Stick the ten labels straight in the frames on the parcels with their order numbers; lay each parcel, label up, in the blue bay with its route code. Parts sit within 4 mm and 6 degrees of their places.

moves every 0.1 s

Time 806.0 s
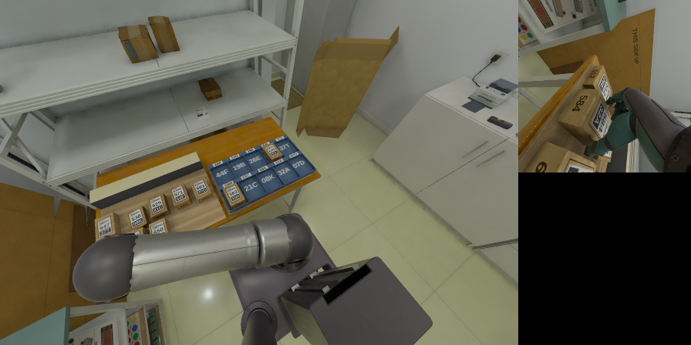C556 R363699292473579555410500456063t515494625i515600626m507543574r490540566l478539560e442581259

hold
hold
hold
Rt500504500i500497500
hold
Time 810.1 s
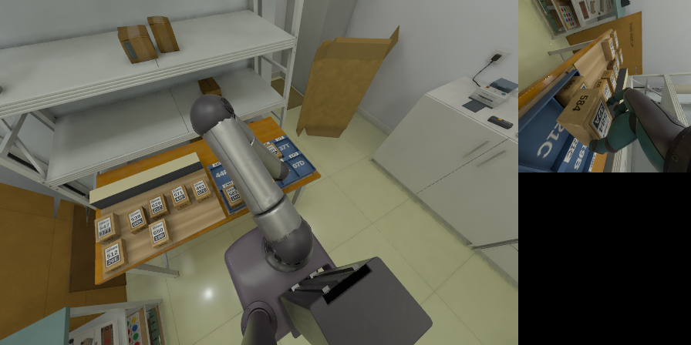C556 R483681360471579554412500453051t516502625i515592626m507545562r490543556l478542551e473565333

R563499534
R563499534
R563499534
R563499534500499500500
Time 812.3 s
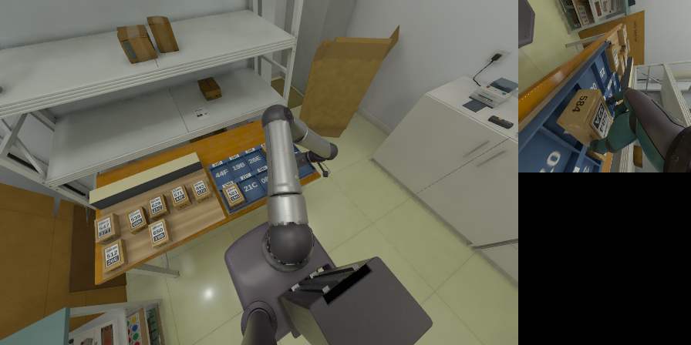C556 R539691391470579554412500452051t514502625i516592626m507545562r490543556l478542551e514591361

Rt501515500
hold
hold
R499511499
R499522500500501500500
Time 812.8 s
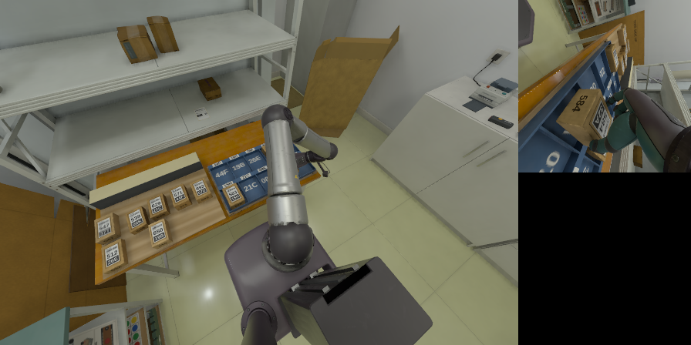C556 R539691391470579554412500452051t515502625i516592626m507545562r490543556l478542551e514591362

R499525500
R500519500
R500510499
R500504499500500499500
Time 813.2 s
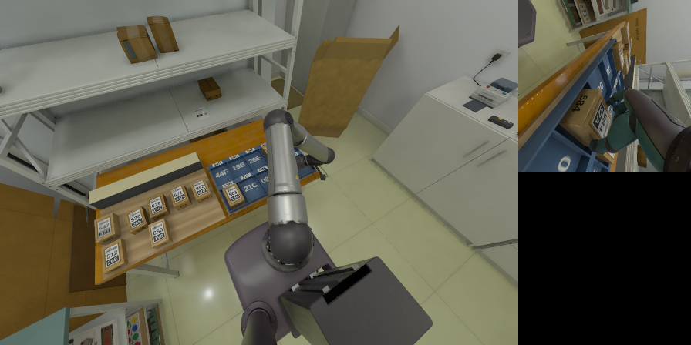C556 R539699392471579554412499453051t515502625i516592626m507545562r490543556l478542551e515596363

hold
hold
hold
R499500500499500499500t500508501i500492501
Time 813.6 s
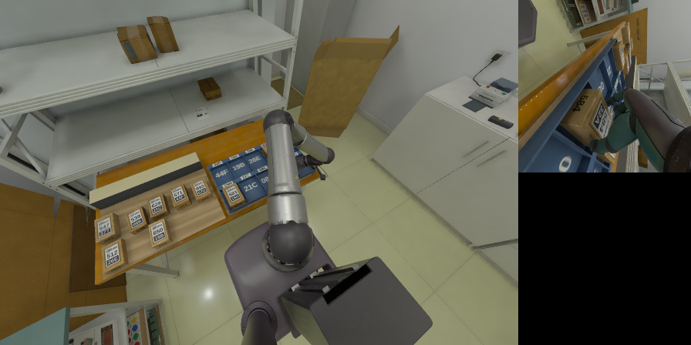C556 R539699392471579554412500453051t515502625i515592626m507545562r490543556l478542551e515596363

R499499500498500499500t501500500i501500500
R499498500499500500500t500498500i500502500
R499494499501500501500t500496500i500504500
R497478497t500493500i500506500m500499503r500499502l500499501
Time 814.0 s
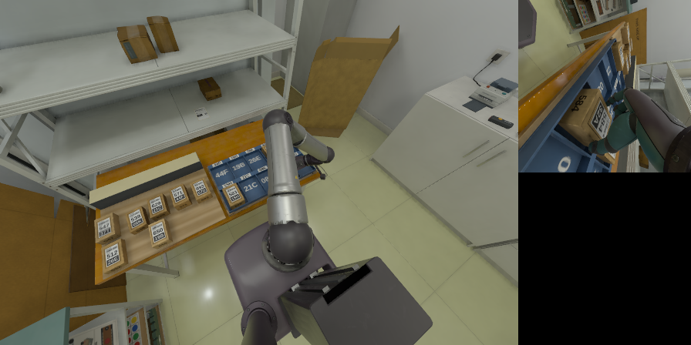C556 R539698392471580553412499453057t515498625i515596626m507545562r490543556l478542551e515596363

R491464493t500494500m500499506r500497503l500500503e484473492
R474466484r500498506l500499503e470468488
R457479474m500500506r500499504l501498506e459472486
R444491467m500500506
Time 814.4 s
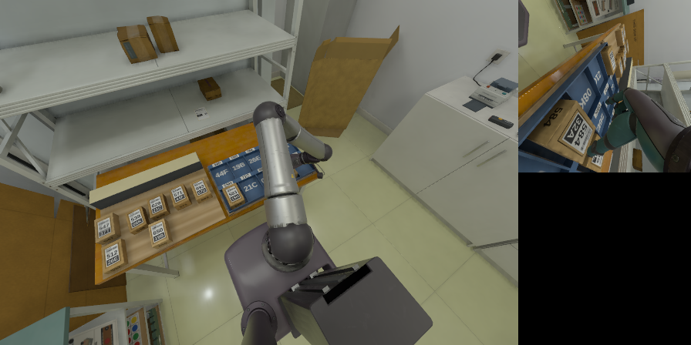C556 R532689388471579554412500453063t515493625i515600626m507544569r490541561l478540555e507587360

R440497465i500501500r500500502l500500503
R439499464m500500503r500500502l500500502
R439500464r500500502
R439499464r500500502e457480475
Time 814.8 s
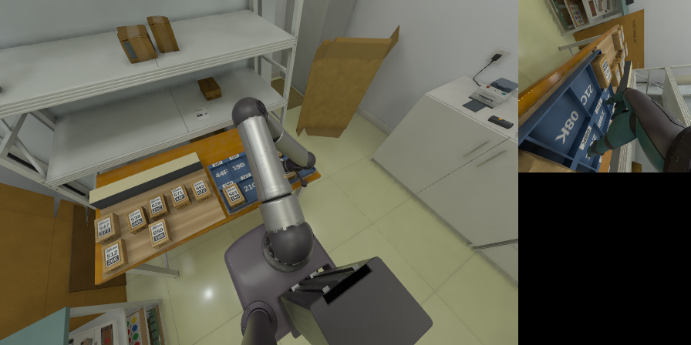C556 R509688375471579554412500453063t515493625i515599626m507544574r490541564l478539559e493580353

R439499463r500500502e459482473
R439499463r500500502e460483471
R440499464
R440500464
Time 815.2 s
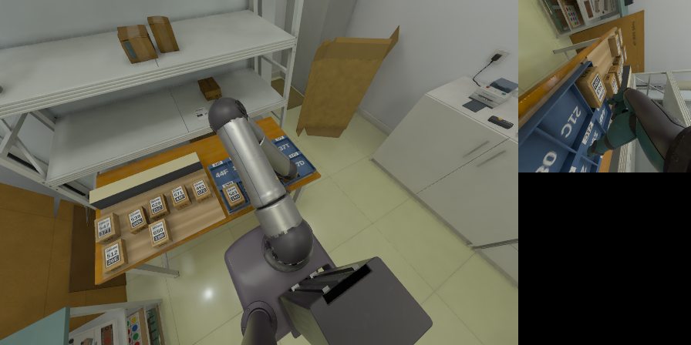C556 R488688363471579554412500453063t515493625i515599626m507544574r490540566l478539559e480574344

R440500464
R440499464
R440499464e469484459
R440499464
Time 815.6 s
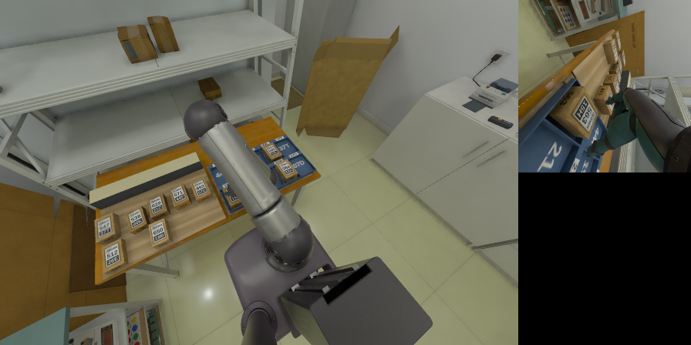C556 R468688351471579554412500453063t515493625i515599626m507544574r490540566l478539559e469567331

R440499463
R440499464
R440499464
R440499464
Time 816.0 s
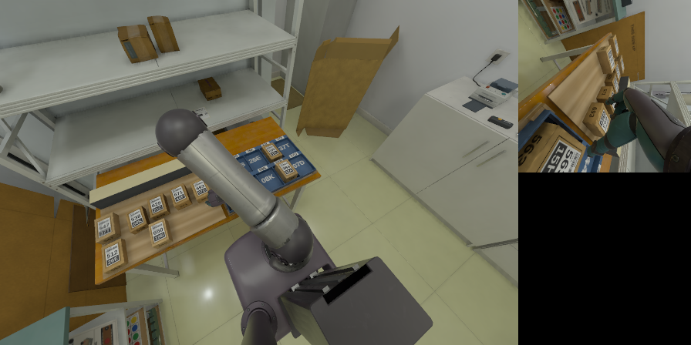C556 R447688339471579554412500453063t515493625i515599626m507544574r490540566l478539559e461562317

R440499464
R440499464e484492455
R440499464
R440499463
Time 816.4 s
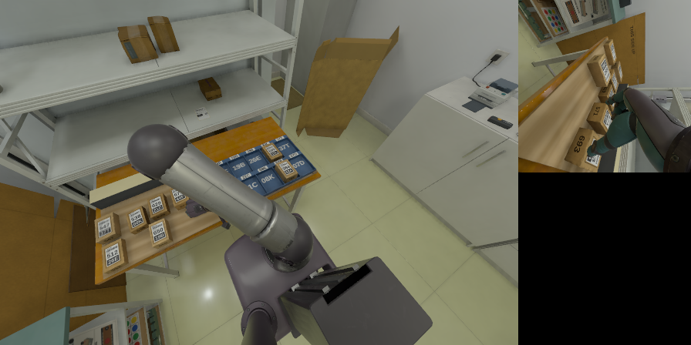C556 R427688328471579554412500453063t515493625i515599626m507544574r490540566l478539559e456560302

R440499464
R440499464
R440498464
R441498464
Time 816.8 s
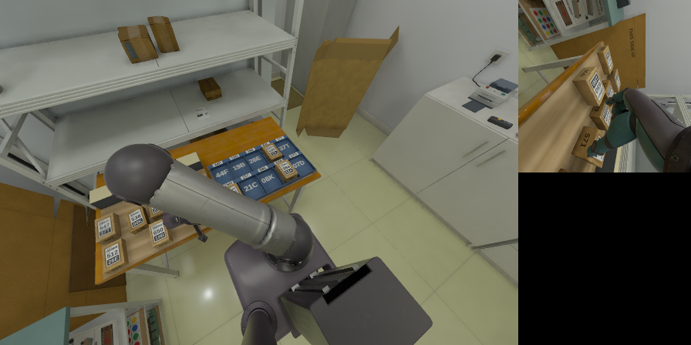C556 R406688316471579554412500453063t515493625i515599626m507544574r490540566l478539559e453559290

R441500464
R444506466
R450511469
R467510479
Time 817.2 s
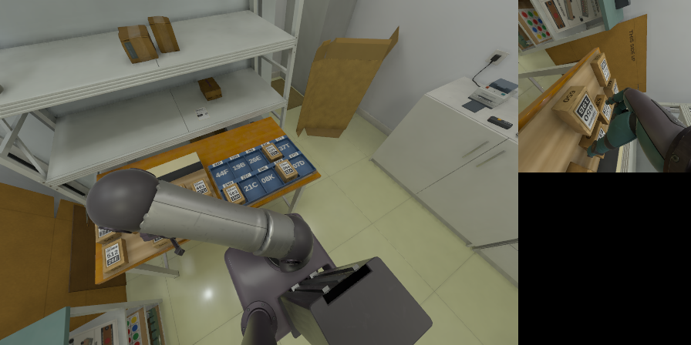C556 R388691305471579554412500453063t515493625i515599626m507544574r490540566l478539559e450563280

R484505489
R496501497
hold
hold
hold
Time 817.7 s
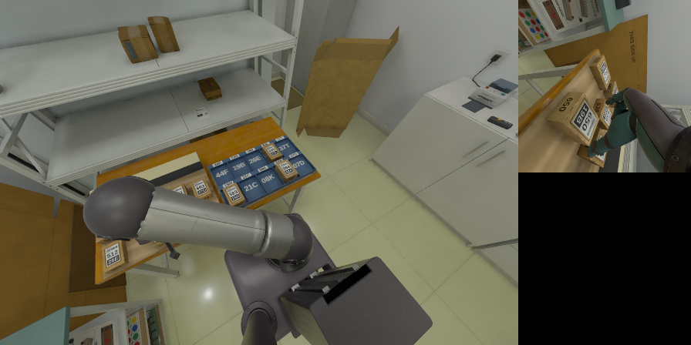C556 R385692303471579554412500453063t515493625i515599626m507544574r490540566l478539559e448565278

hold
R502499500501500500500
R503499501
hold
hold
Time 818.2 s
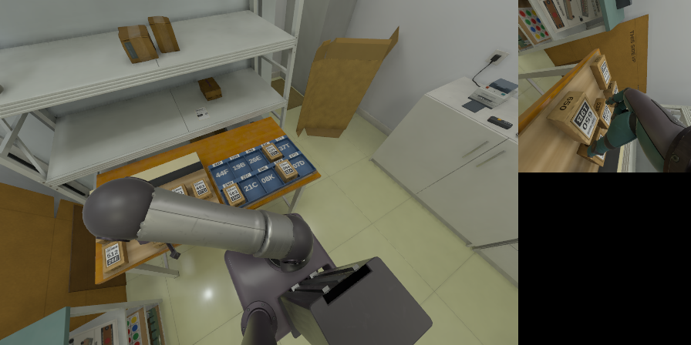C556 R386692304471579554412500453063t515493625i515599626m507544574r490540566l478539559e448565278

R501499500
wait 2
R501513500
R501525500
R502530500
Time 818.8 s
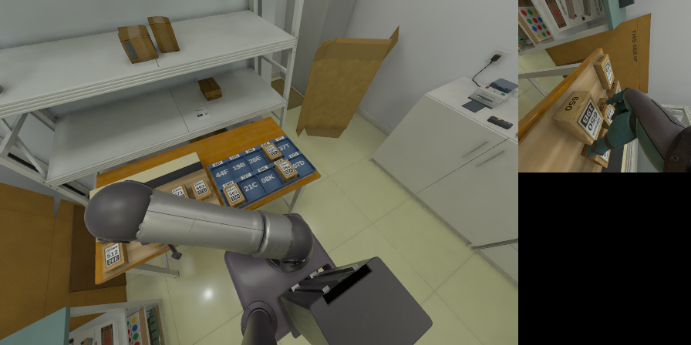C556 R385697304471579554412500453063t515493625i515599626m507544574r490540566l478539559e446568278

R501523500
R502513500
hold
hold
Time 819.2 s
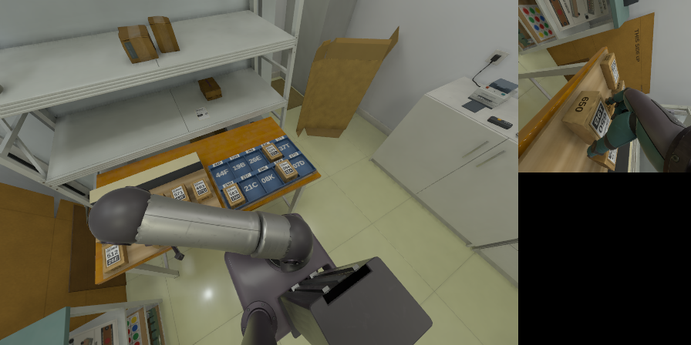C556 R386701304471579554412500453063t515493625i515599626m507544574r490540566l478539559e443574278

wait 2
Rt500504500i500498500
Ri500498500
hold
Rt500503500
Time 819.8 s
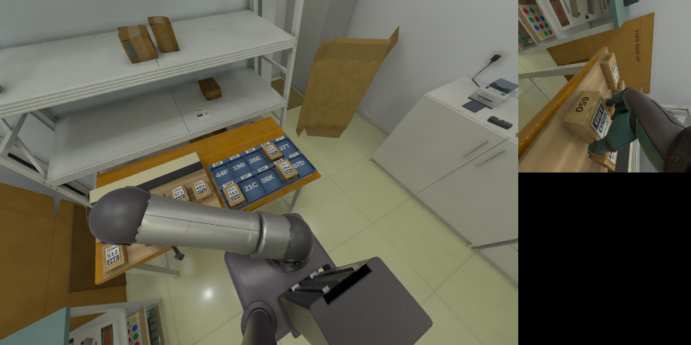C556 R386701304471579554412500453056t515498625i516593627m507544574r490540566l478539559e443574278

Rt500503499
Rt500503500i500508498
Rt500504500i500509498
Rt500505500
hold
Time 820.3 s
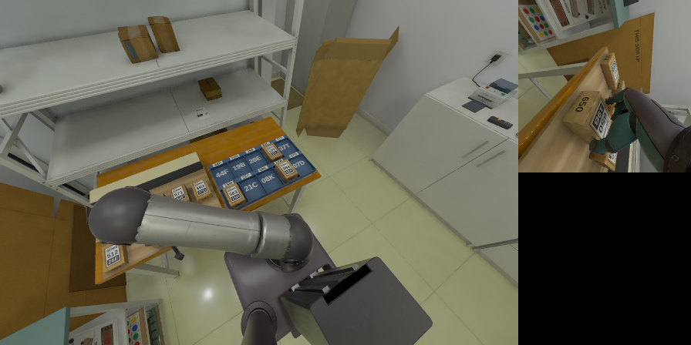C556 R386701304471579554412500453055t515503625i516601625m507544574r490540566l478539559e443574278

Rt500504500
Rt500502500i500497501
Rt500507500i500492502m500500499r500500499l501500499
Rt500512500i500486503m500500497r500500497l501500497
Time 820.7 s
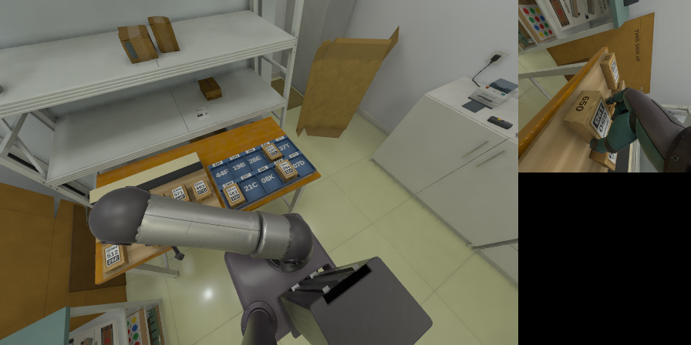C556 R386701304471579554412500453050t515506624i516599626m507544574r490540566l479539559e443574278

Rt500515500i500485503
Rm500500497r500500497
Rt500514499i500487501m500500497r500500497l500500498
R501488500i500488501m500500497l500500498
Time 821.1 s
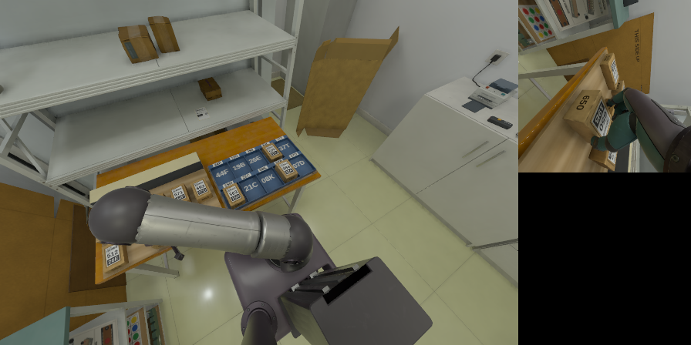C556 R386701304471579554412500453045t515509625i515593627m507544570r490540562l479539556e443574278

R501466500m500500497r500500497l501501498
R506450506t500516499m500500497r500500497l501501498
R516447515i501495499m500500497l500501498
R528460529t500515498i501483495m500500497r500501498l500500498
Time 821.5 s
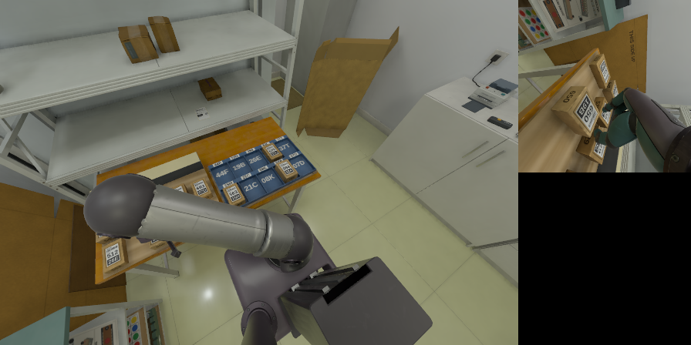C556 R387689306471579554412500453023t516523624i515579629m507544566r491540559l479540553e450562279

R536477539t499501501i499497498m500499508r500500508l500499507
R530491532t499499501i499515498
Rt499499501i499509499l500499506
Rt500503500i500489499
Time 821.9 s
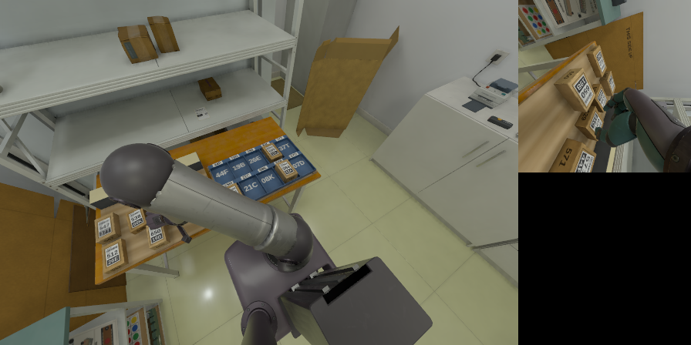C556 R396683316471579554412500453021t515526624i515582626m507543573r491540566l479539560e455556288

Rt500505500i500497499
Rt500505500i500494500
Ri500493500
Rt500504500i500494500
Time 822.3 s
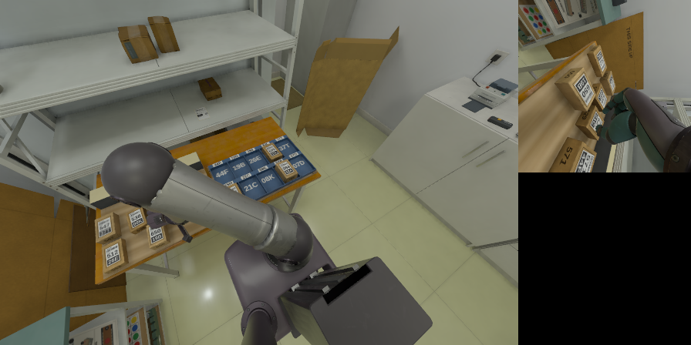C556 R397683316471579554412500453010t515532624i515571626m507543574r491540566l479539560e456556288

Rt500504500i500493500
Ri501493500
Rt500504500
Rt500504500i501493500
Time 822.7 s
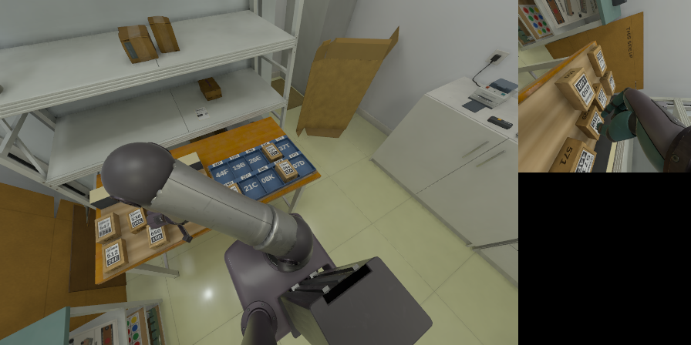C556 R397683316471579554412500453001t515536624i516562626m507543574r491540566l479539560e456556288

Rt500504500i500493500
Rt500504500i500493500
Rt500499500i500498500
R498501496t500482500i499515499
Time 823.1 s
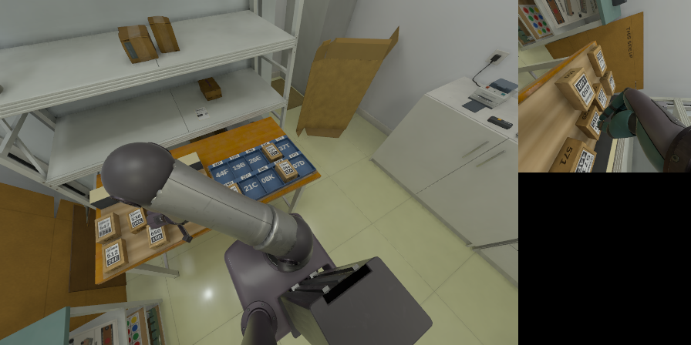C556 R397683316471579554412500453000t515540625i516555626m507543574r491540566l479539560e456556288

R493504492t500470500i499528499
R490507488t500462500i498537499
R488508486t500468499i500530500
R488508486i500519499
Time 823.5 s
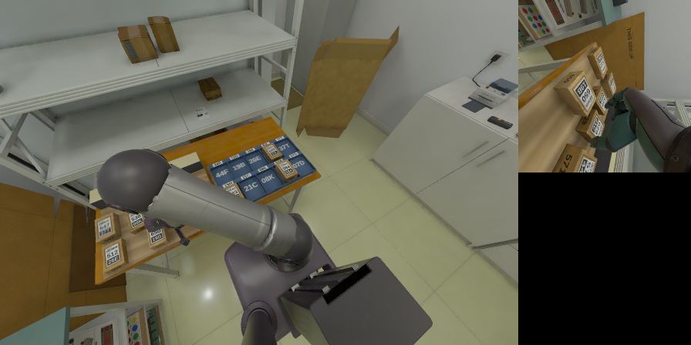C556 R394685313471579554412500453051t515502625i514593626m507543574r491540566l479539560e453558286

R487507486i501507499
R488507486500501500500
R488508486
R488508486
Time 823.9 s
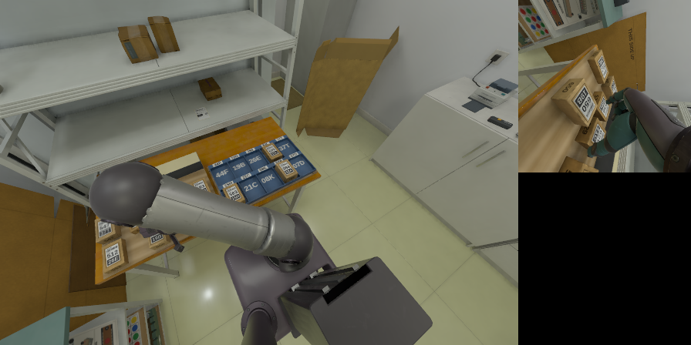C556 R389688308472579554411500454064t515493624i515600625m507543574r491540566l479539560e451561281

R488508486
R488507486
R488507486500500501500
R491505490
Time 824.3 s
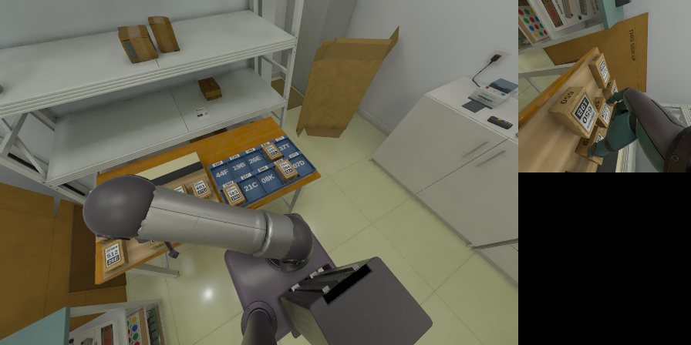C556 R384691304472579555411500454064t515493624i515600625m507543574r491540566l479539560e448565278

hold
R499500498
hold
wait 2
R501513499
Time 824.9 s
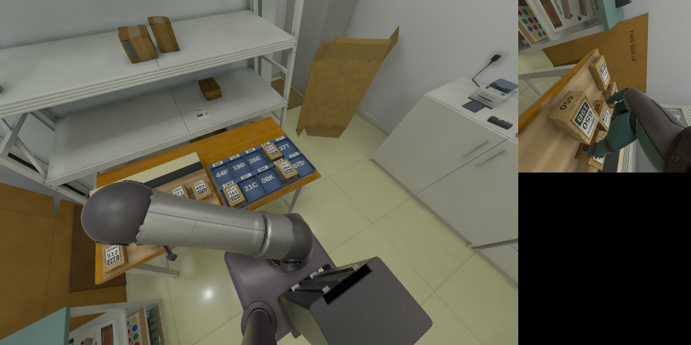C556 R383692303471579555411500454064t515493624i515600625m507543574r491540566l479539560e447566276

R501526499
R501531499
R501525500
R502514500
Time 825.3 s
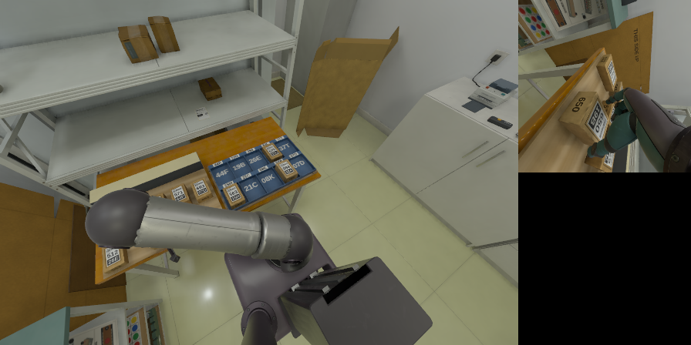C556 R383700302471579555411500454064t515493624i515600625m507543574r491540566l479539560e443573276

hold
hold
hold
Rt500506500i500494500
hold
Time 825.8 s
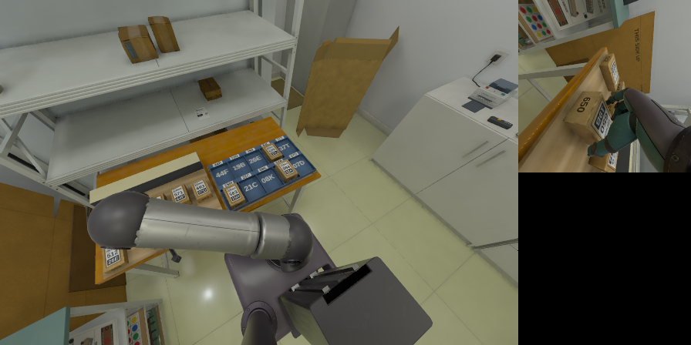C556 R383702302471579555411500454058t515496624i515596625m507543574r491540566l479539560e442575276

Rt500506500i500494500
Rt500506500i500494500
Rt500506500i500494500
Rt500506500i500494500
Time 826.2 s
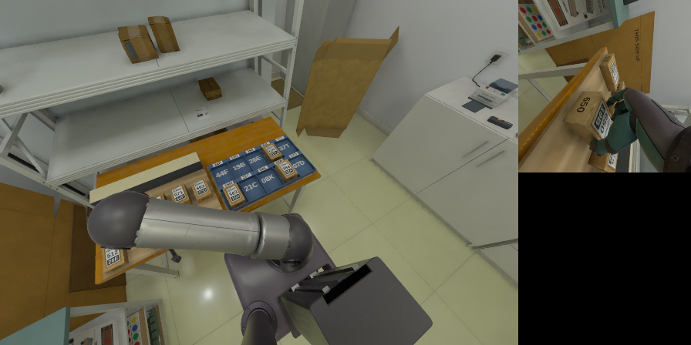C556 R383702302471579555411500454048t515504624i515589625m507543574r491540566l479539560e442575276

Rt500506500i500499500
Rt500504500i500496500
Rt500510500i500489500m500500498r499500498l500501498
Rt501515500i501482500m500500497r500500497l501500497
R501495500t501517500i501482500m500500497l501500497
R501476500t500519499i501482499m500500497r500500497l501500497
R502455502t500519499i501482499m500500497r500500497
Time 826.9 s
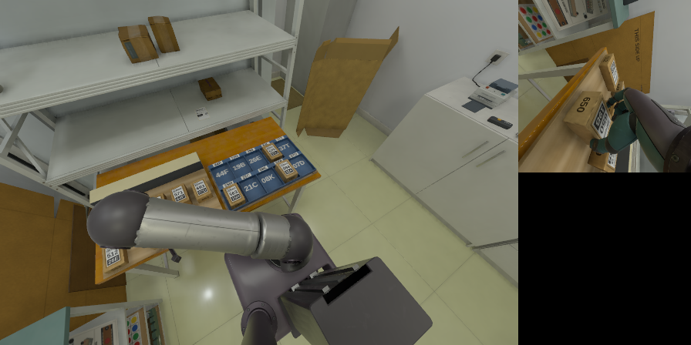C556 R383701302471579554411500454045t516505624i515588625m507543570r490540563l479539556e443573276

R511446511m500500497l500500498
R523451522m500500497r500500497l500500498
R535469536
R542484545m500500497r500500497l500501498
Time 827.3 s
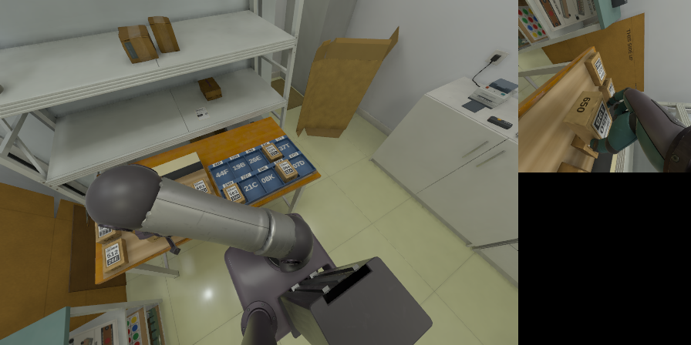C556 R389685309471579555411500454045t515505624i515588625m507543567r491540560l479539554e453559282

R547495551
R549498552
R550499552m500501498r499501499l500501499
R550499552
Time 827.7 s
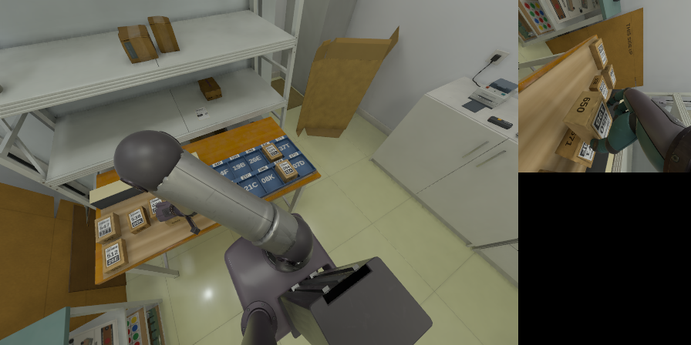C556 R404684326471579555411500454045t515505624i515587625m507544564r490540558l479541552e458556296

R550499552
R549499552m500501499r500501499l500501499
R549499552
R549499552e520503537
